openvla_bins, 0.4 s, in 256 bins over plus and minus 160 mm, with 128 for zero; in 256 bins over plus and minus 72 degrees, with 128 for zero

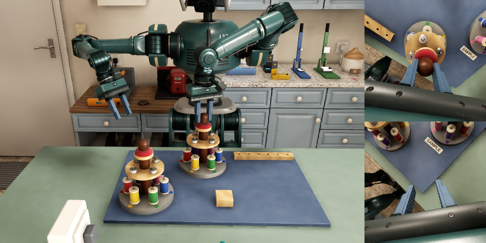R -215 -29 1152, 39 92 11, -60 34 -72, 43. L 72 -13 1083, 1 91 42, -93 16 -32, 30. Base. Camera 643, -1 -91 -42

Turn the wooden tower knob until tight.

128 128 128 128 128 128 100 128 128 128 129 205 164 1 128 128 128
